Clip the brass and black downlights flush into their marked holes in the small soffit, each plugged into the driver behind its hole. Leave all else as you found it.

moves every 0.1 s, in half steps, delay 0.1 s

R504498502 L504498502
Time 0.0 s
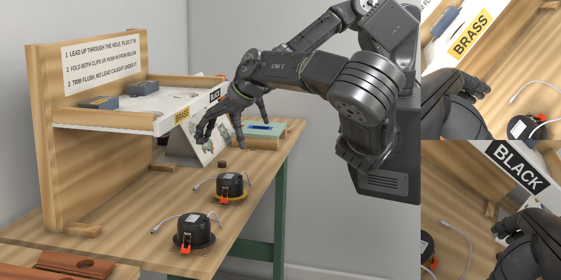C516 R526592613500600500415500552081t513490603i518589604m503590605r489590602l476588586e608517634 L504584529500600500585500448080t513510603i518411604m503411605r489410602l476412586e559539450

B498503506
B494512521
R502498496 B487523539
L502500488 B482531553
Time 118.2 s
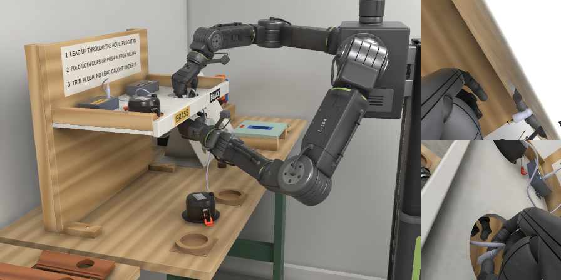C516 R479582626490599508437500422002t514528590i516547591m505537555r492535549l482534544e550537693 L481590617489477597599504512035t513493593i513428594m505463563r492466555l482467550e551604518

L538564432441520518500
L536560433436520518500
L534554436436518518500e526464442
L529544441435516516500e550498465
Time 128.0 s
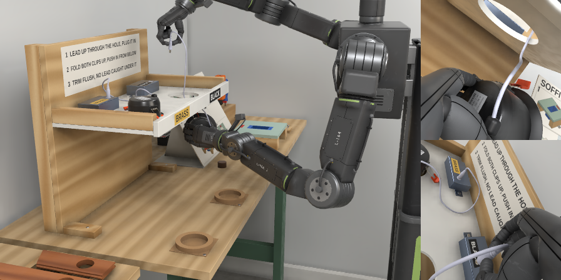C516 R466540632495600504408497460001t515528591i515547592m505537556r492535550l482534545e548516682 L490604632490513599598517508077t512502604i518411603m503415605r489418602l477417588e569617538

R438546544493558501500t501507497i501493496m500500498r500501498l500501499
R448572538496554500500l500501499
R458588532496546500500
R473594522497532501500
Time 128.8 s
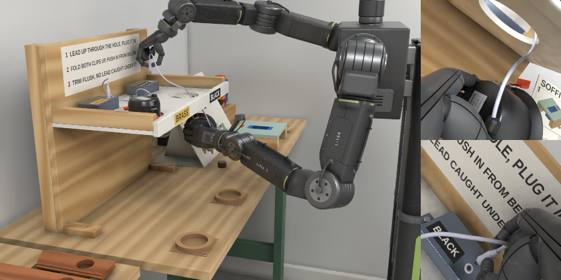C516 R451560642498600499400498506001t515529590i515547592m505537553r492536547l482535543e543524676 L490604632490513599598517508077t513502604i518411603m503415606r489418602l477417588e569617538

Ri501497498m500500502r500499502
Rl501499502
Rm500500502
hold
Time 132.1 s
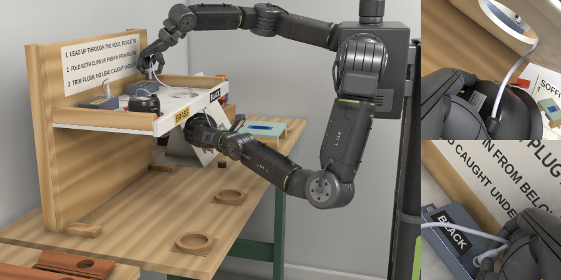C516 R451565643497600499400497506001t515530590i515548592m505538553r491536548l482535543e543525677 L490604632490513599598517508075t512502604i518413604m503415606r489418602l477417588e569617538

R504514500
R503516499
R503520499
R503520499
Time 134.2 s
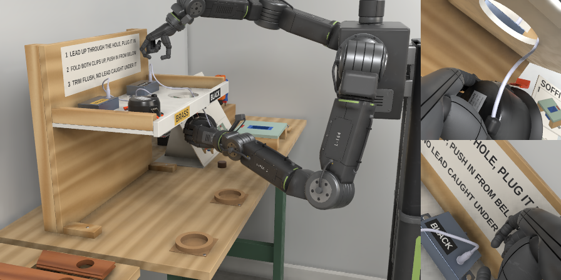C516 R457551645491599496400490499018t514518591i514559592m505538557r491535550l482534546e548520684 L490604632490513599598517508075t513502604i517412603m503415606r489419603l477417588e569617538

R622464492486454531500m500499504r500500504l501499503
R630494469485450533500m500499503r500500502 Lr501504500
R633512453485446533500r500500502e584544594
R637524441484444535500l500500501e580552581
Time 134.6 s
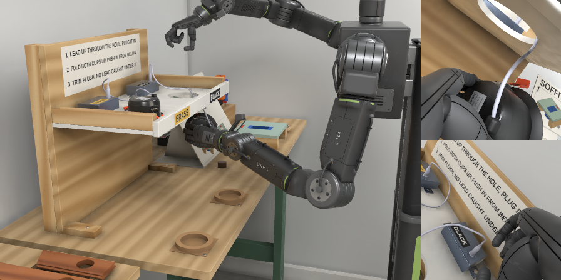C516 R476546643475596485407472476018t514518591i514561592m505537562r492534555l482533549e562521703 L491604632490513599598517508075t513502604i517412603m503416606r489419603l477417588e569617538

R638528440484444535500e578554571
R639530438482444534500e571558558
R637530439481442535500e569558550
R635532438483442536500
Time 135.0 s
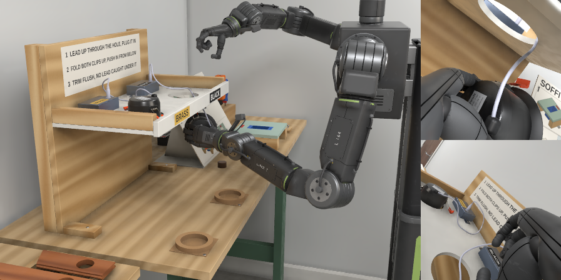C516 R497549634463587469426452453018t514518591i514561592m505537562r492534556l482533550e575529716 L490604632490513599598517508075t513502604i517412603m503416606r489419603l477417588e569617538

R628530441484446535500 Lt500467499r500505501
R594522455488460523500
R555512473
hold
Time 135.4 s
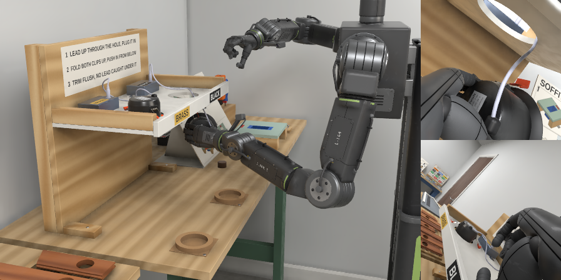C516 R515553625459577452451437441018t514518591i514561592m505537562r492534556l482533550e585538722 L491604632490513599598517508075t512502604i517412603m503416606r489419603l477417588e569617538

hold
hold
hold
hold
R502500496
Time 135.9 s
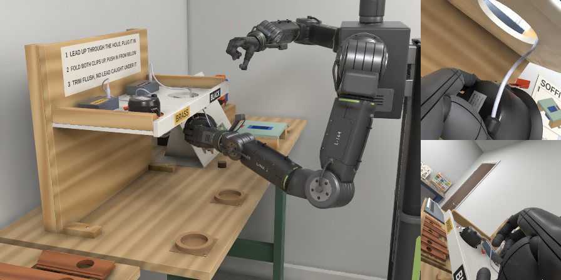C516 R516554624460577450452436440018t514518591i514561592m505537562r492534556l482533550e586538722 L490604632490513599598517508075t512502604i517412603m503415606r489419603l477417588e569617538

R501500494
hold
R501500494
hold
Lt499468499i500513503m501517500r501504500
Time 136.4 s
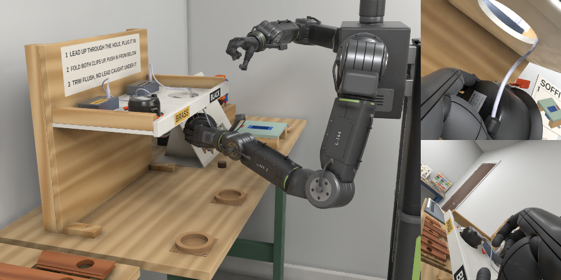C516 R516554624460577450452436440018t514518591i514561592m505537562r492534556l482533550e585538722 L490604632490513599598517508075t512502604i517412603m503415606r489419603l477417588e569617538

hold
hold
Ri500502501
Rt500492507i499511504m499502509r500500503l500500501 Lt501468499r501506501
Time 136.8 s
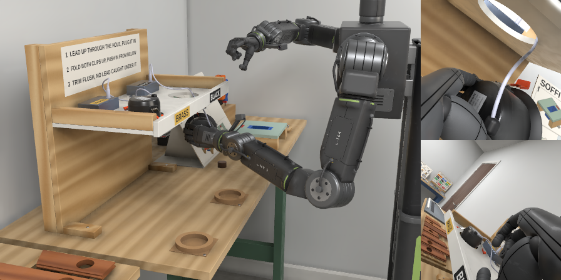C516 R516554623460577450452436440018t514518591i514561592m505537562r492534556l482533550e585538722 L490604632490513599598517508075t511502604i518412604m503415606r489419603l477417588e569617538

Rt500477511i500529505m498518527r499506522l501499510
Rt499463506i503538500m498552533r497534540l498514532
Rt498461492i505533494m499564519r497567530l493549534
Ri504519493m500555500r499568508l491570508
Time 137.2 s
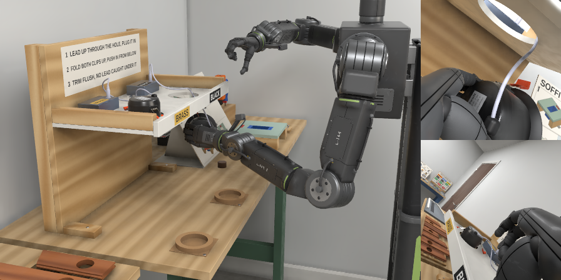C516 R516554623460577450452436440064t514496602i514589597m503555591r490541581l483532565e585538722 L490604632490513599598517508075t511502604i518412604m503415606r489419603l477417588e569617538

Ri502510495r502539494l494557486
Rt500494495m500511495r501514493
Rt500497497r500507496l500508492 Lt502468499i499513503r501505500
R505514498497502505500t500504504i500495504m500494505r500497504l503495505
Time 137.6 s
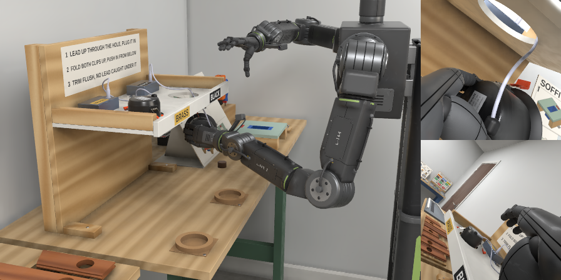C516 R516554623460577450452436440081t512470590i518610590m503610592r489606591l474603572e585538722 L490604632490513599598517508075t511502604i518412604m503415606r489419603l477417588e569617538

R509544496488506514500t500511508i500489508m500488509r500490508l503492509
R514574494480512521500t500511508i500488509m500488509r500488509l502491509
R519592494473514526500t500508505i500489508m500488508r500488508l500490508
R520598497471516530500t500504503i500489507m500488506r500488506l500490508
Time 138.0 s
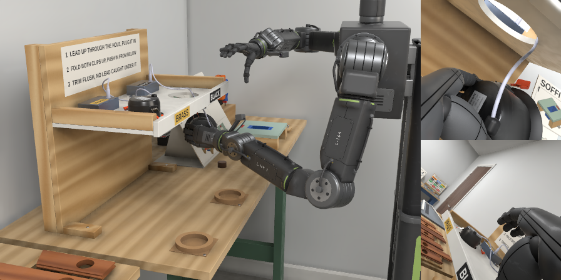C516 R517559623455572447455431444081t512478597i518601597m503600599r489599597l476597579e586549722 L490604632490513599598517508075t512502604i518412604m503415606r489419603l477417588e569617538

R520602497470518532500t500504502i500488506m500487504r500487503l500490506
R518606496470520532500t500505502i500487504m500488502r500492501l501492505
R517612498470522532500t500507503i500493502m500496500r500495500
R511612506469526529500t500508503m500497500r500497500
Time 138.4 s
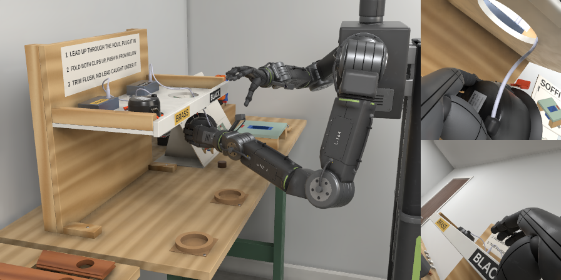C516 R519575622439553441464415461081t512484601i518586605m503585605r489585602l476585587e599582715 L490604632490513599598517508075t512502604i518412604m503415606r489419603l477417588e569617538

R502610517471530525500t500510503i500498500m500498500 Lt503468499i498513503
R488596535473536517500t500504501i500496501m500497500
R476582550475540509500t500499500i500499500m500499500
R460562567476544499500t500503500
